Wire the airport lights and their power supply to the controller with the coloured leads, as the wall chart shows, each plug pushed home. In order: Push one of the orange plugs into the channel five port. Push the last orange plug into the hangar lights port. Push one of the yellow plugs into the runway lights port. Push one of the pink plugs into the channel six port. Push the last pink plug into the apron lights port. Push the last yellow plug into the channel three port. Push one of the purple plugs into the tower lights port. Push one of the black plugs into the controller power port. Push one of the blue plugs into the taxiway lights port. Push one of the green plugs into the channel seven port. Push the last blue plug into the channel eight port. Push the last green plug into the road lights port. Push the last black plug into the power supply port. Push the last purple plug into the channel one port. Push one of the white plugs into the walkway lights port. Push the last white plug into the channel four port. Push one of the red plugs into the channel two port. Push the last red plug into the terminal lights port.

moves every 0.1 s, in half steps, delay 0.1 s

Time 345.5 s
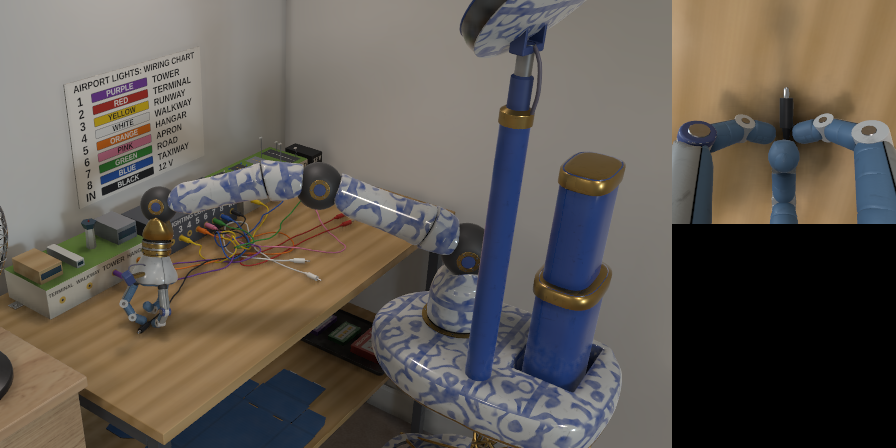C527 R414738593493595469440521577021t500483633i516508633m517490595e499668617

R500502500
R500504500
R500500500
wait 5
R501498501
hold
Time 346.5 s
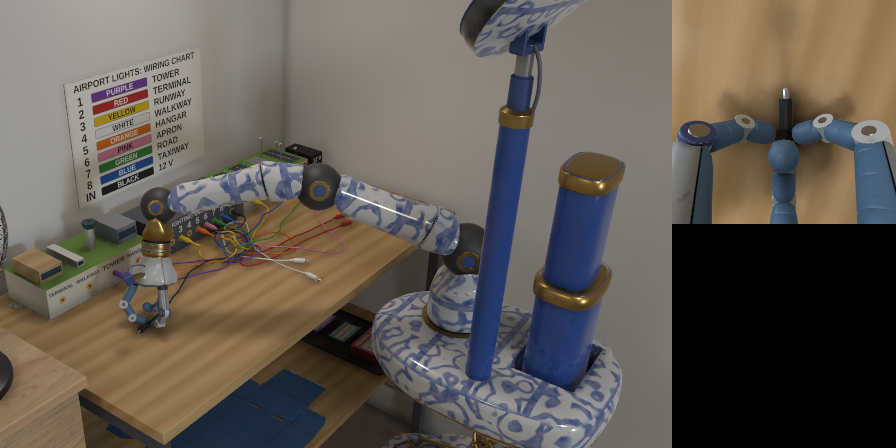C527 R414738593493595469440521577021t500483633i515508632m517490595e499668617

hold
hold
Rt500502503i498499501
Rt500502502i496499498
Rt500505498
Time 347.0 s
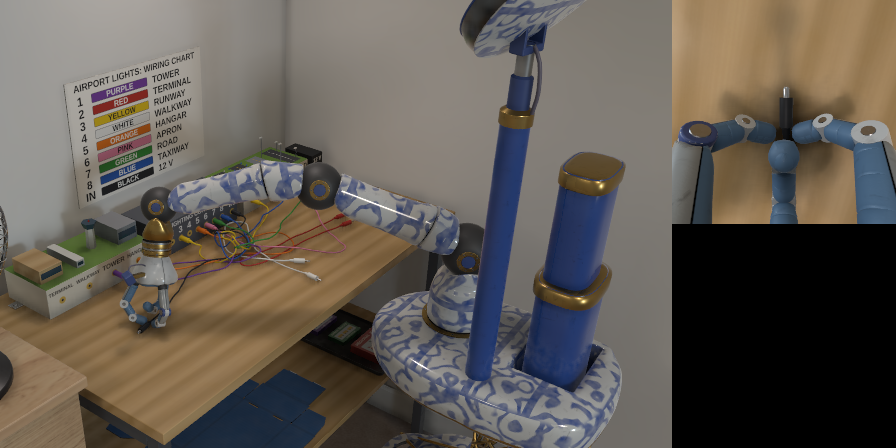C527 R414738593493595469440521577020t500483634i515508633m517490595e499668618

Rt500506497i496498497
Rt500506498i497498499
Rt500506497
Rt500505497i497498499
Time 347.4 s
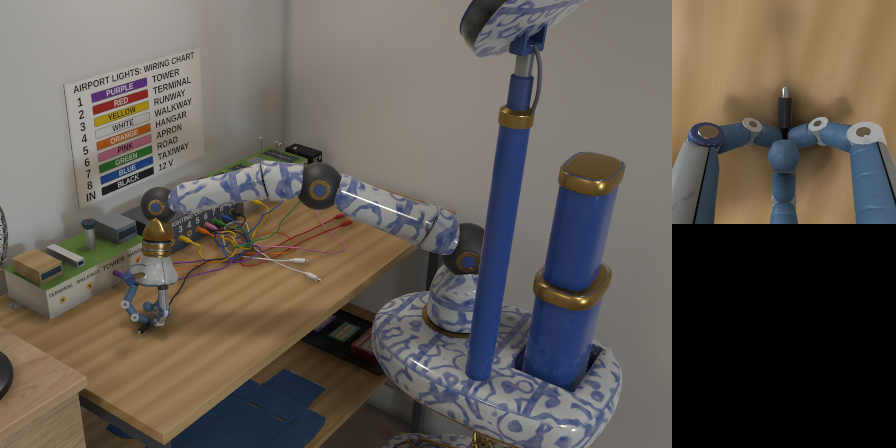C527 R414738593493595469440521577013t500490632i511506630m517490595e499668618

Rt500506497
Rt500506497
Rt500506497
Rt500506497
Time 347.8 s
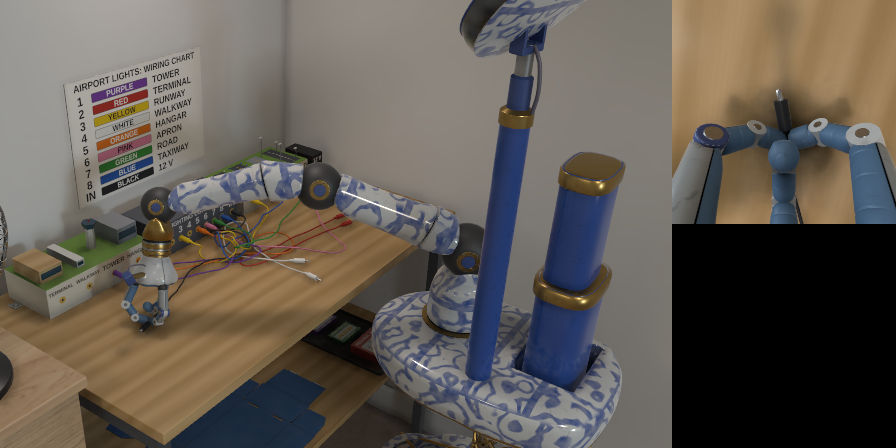C527 R414738593493595469440521577010t500494631i510508631m517490595e499668617

hold
R500496500500502500500t500506497
R500486500500514500500
R501476499501530501500
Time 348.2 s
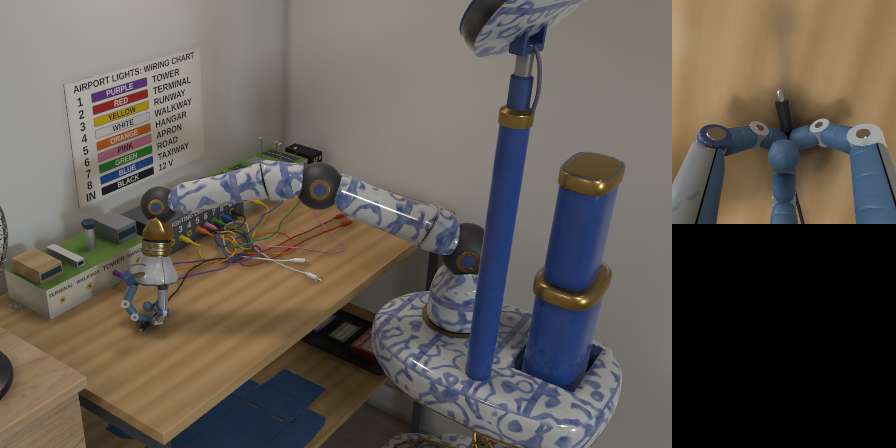C527 R414737593493595469441521578010t500495631i510509631m517490595e499667617

R499470501503546503500
R499472504503560503500
R499478507503572503500
R502480510504578504500
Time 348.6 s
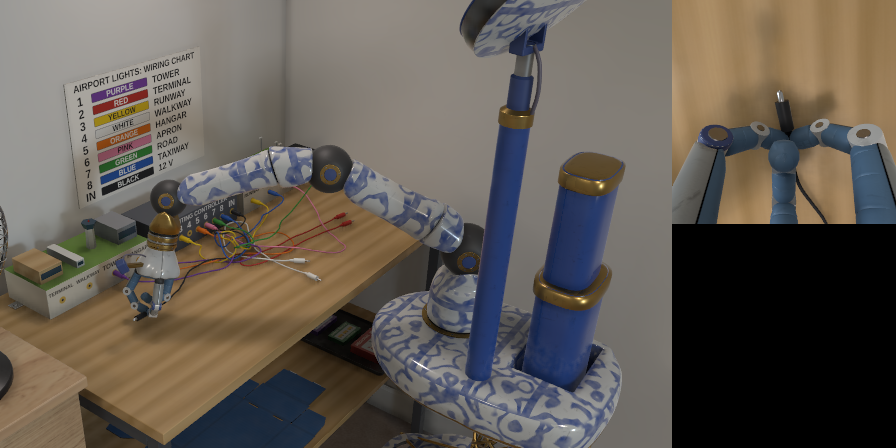C527 R414732593481595475472519594010t500496631i510509631m518490595e504657616

R503482514506580503500
R507482515506580503500
R517486519504582501500
R527488526504582501500
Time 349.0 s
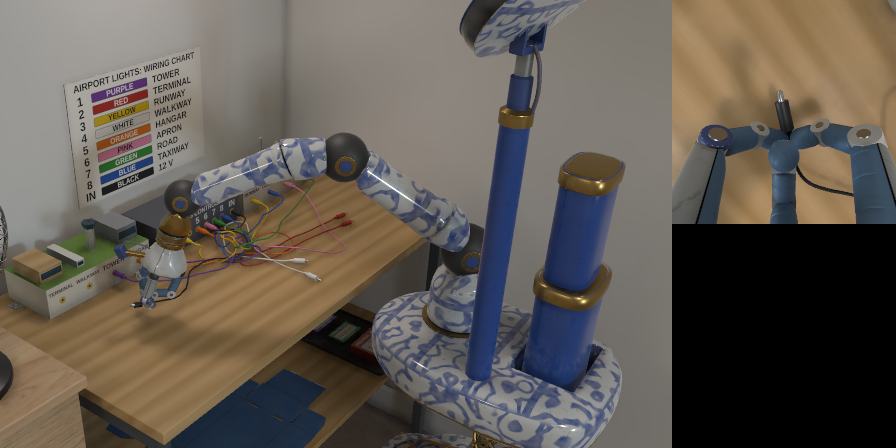C527 R414729597469595492528517595010t500496631i510509631m518490595e511647608

R533492532503580500500
R537494533503580500500
R549494539503580500500
R560492547503574500500
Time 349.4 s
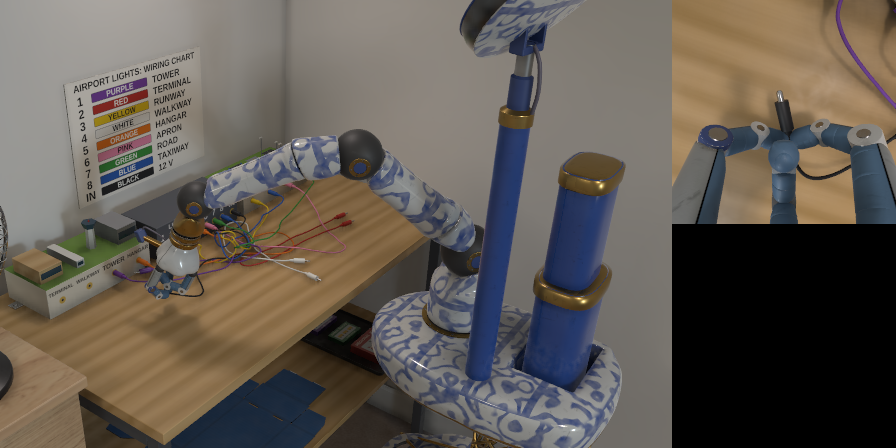C527 R421727604470595511575517564010t500496631i510509631m518490595e517642598

R572494555503560500500
R582496559503544500500e546466478
R586498561503534500500e549470472
R586496561503530500500e547476468
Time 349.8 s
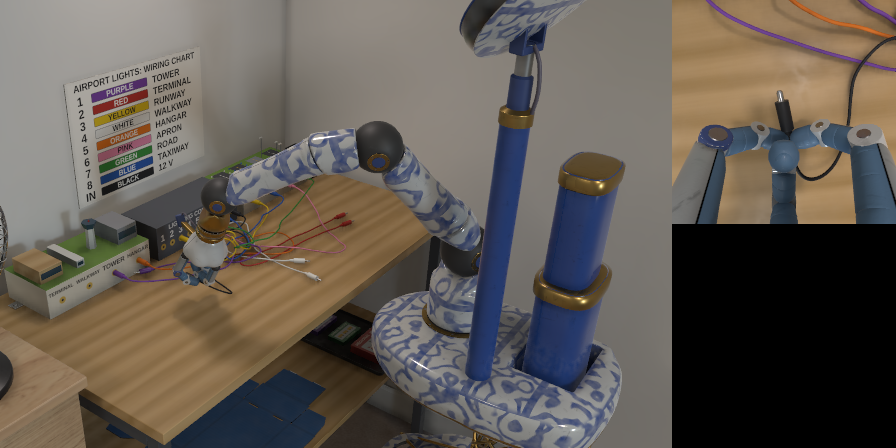C527 R437726616475594522594518530010t500496631i510509631m518490595e525635593

R583498564503528497500e539484468
R582498568503528497500e533490468
R576498571503528497500e526496470
R575498572501528499500e516502471
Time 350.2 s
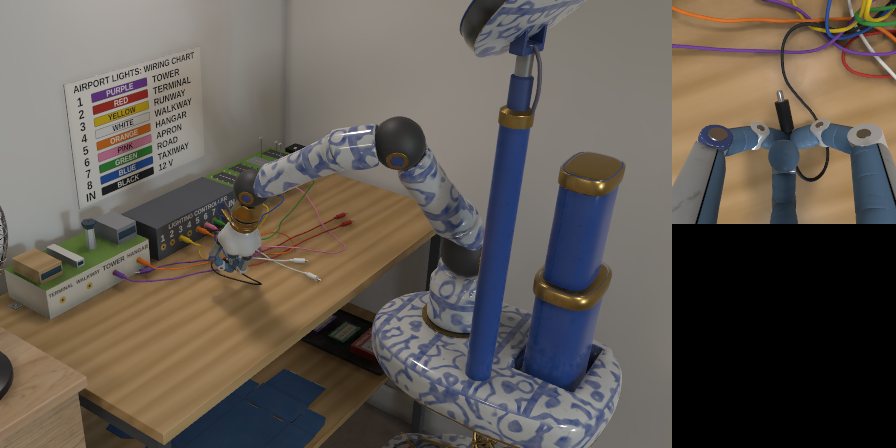C527 R454725630479594528598518510010t500496631i510509631m518490595e535631587

R575498575500528497500e509504473
R574498576500528497500e507500487
R569498578503528497500
R568500579503526497500e494502503
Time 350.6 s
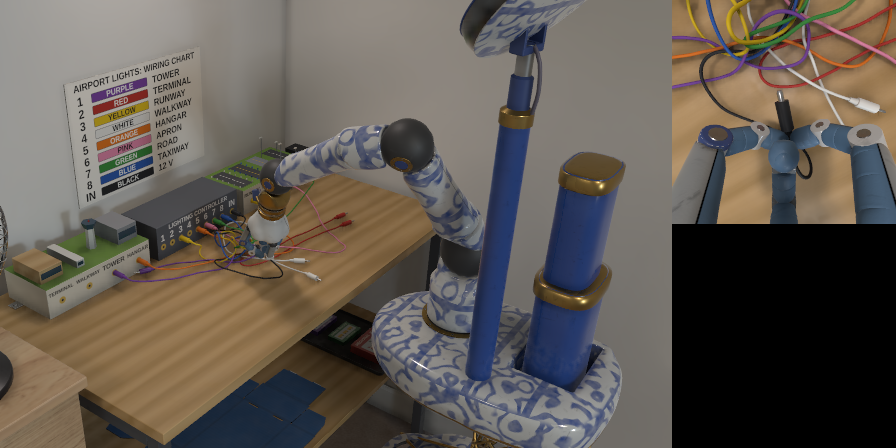C527 R470725645486594531598518490010t500496631i510509631m518490595e538630583

R564500584501524499500e487504510
R558500587501522499500e483500523
R555502589501522499500
R554502591501520499500
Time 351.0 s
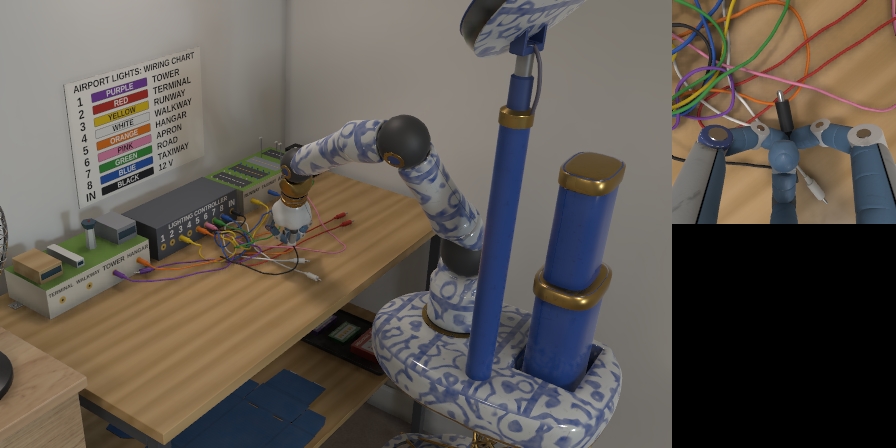C527 R483725663492594533595518473010t500496631i510509631m518490595e537630586

R553502592501520499500
R551502591500518500500
R551502591500516500500
R551502594501516499500
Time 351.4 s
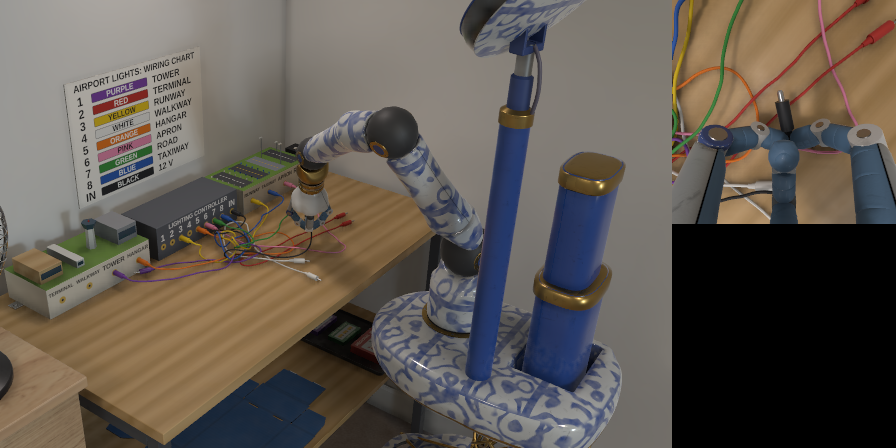C527 R494726682497594534590517460010t500496631i510509631m518490595e532629596

R548502594501512499500
R547502592501510501500
R547502590501508501500
R544502584503508500500
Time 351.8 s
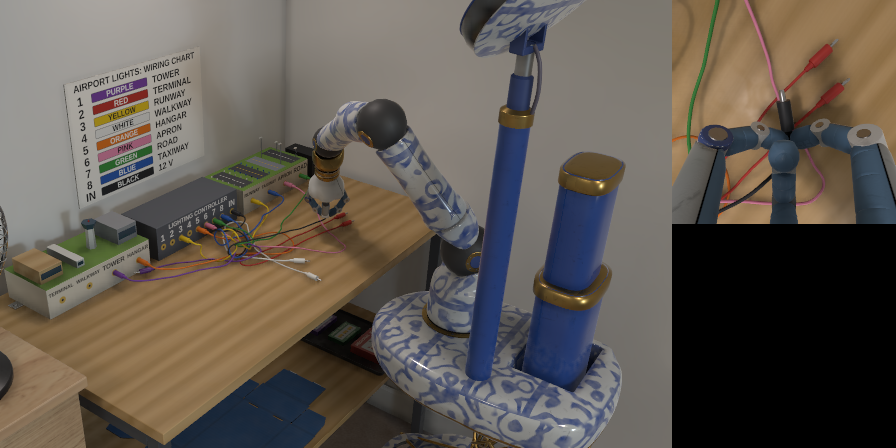C527 R505726702500594534586517452010t500496631i510509631m518490595e528630610

R538500573501506499500
R532500562500504500500
R525500546501504501500
R518500534
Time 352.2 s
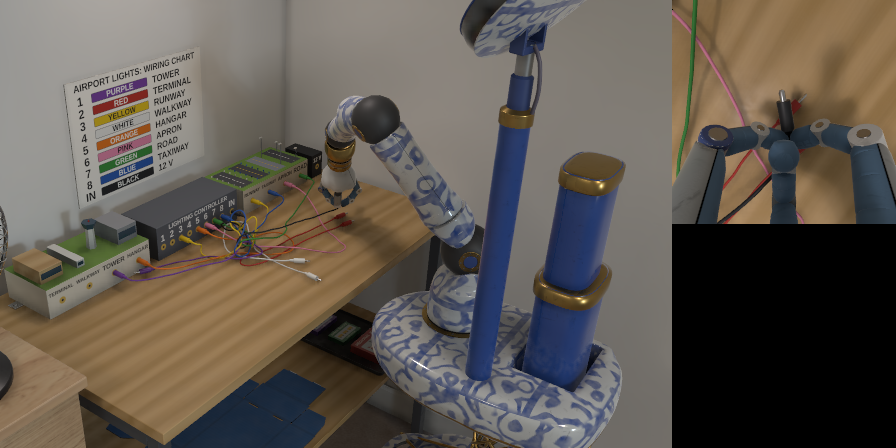C527 R512727716502594533584517449010t500496631i510509631m518490595e526633622

R507500515
R503500506
hold
hold
B500496500
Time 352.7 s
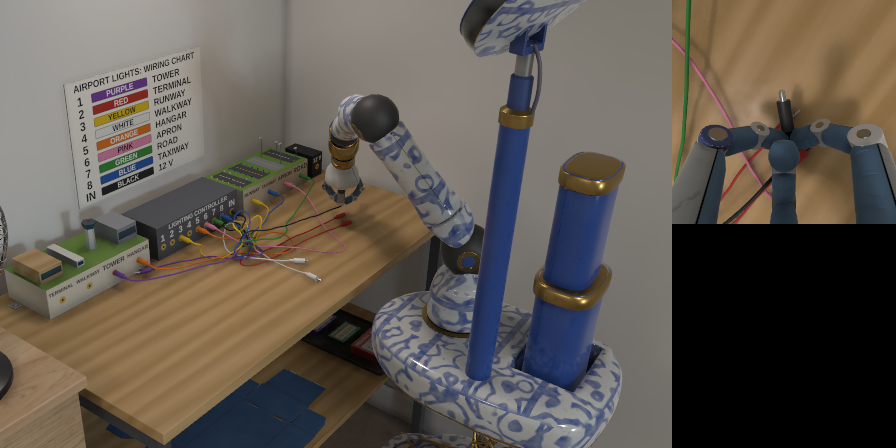C527 R514727719502594534584518448010t500496631i510509631m518490595e526633625

B500485500
B500471500
B501460500
B501456500
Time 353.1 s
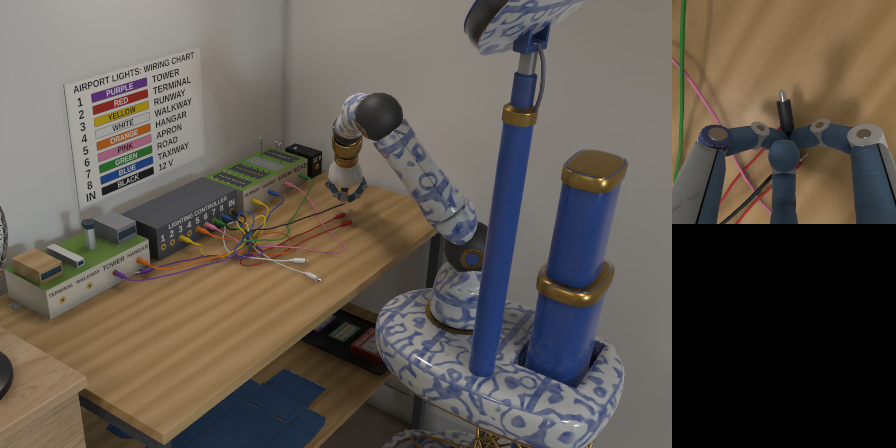C527 R517727724502594535584518448010t500496631i510509631m518490595e529633630

B500458500
B500467500
B500481500
hold
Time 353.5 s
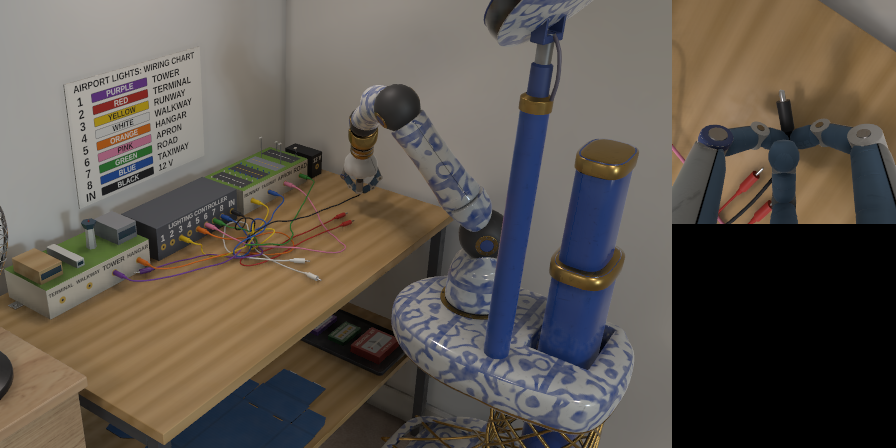C527 R527727738501594534584518448010t500496631i510509631m518490595e538633644

hold
hold
R501500501
R507500504
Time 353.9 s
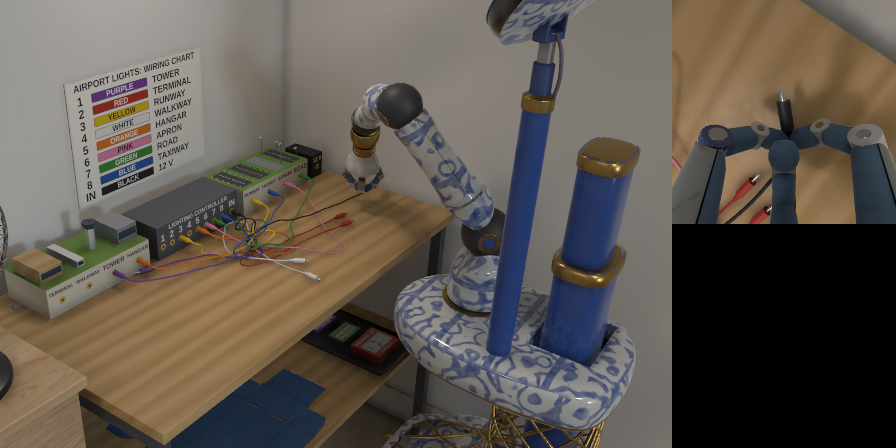C527 R528727739502594534584518448010t500496631i510509631m518490595e539633645

R514500508500502500500
R520500514500504500500
R524500518500506500500
R527500518500506500500
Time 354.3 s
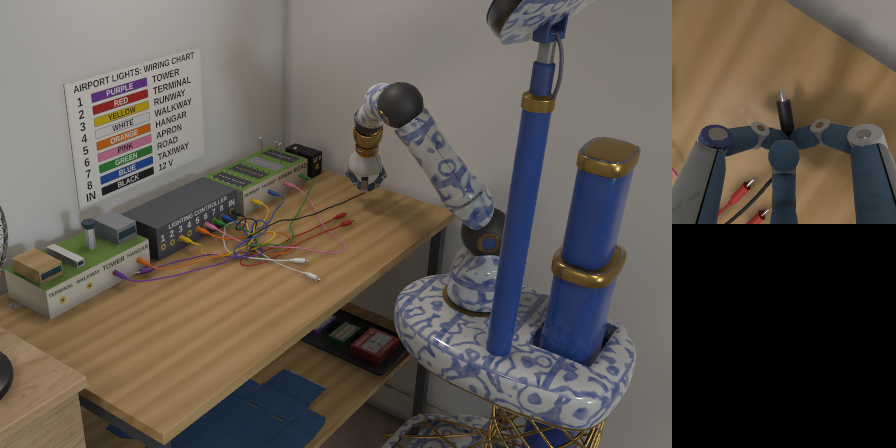C527 R530727741502594534583518447010t500496631i510509631m518490595e540633646

R527500518
R526500516500504500500
R527500518500506500500
R527502518500506500500
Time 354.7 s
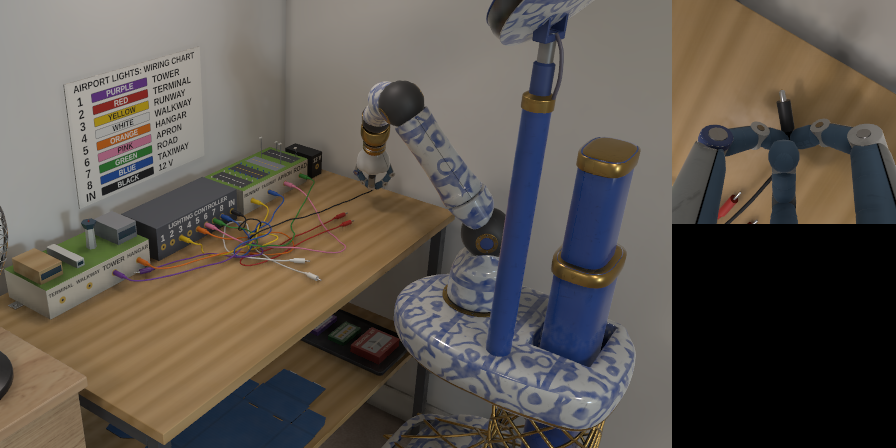C527 R536727744503594534581518444010t500496631i510509631m518490595e541633650

R527500518500504500500
R524500518500504500500
R523500517501504499500
R520500514501504499500
